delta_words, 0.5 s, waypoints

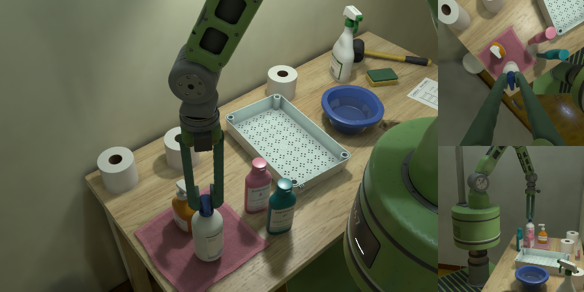R -44 710 552, 0 100 0, 99 0 14, 20. Camera 942, -1 71 70, 100 2 0

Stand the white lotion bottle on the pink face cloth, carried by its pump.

R down 14 cw 1 close 20
